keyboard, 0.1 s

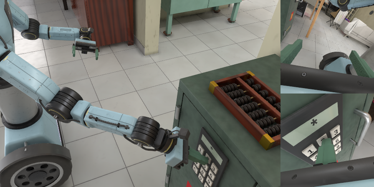R 195 647 419, 86 50 -13, -15 -1 -99, 0. L -293 718 1112, 17 7 -98, -94 -29 -19, 110. Camera 1283, 0 66 75, 100 0 0

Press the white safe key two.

R> a5 f5 s2
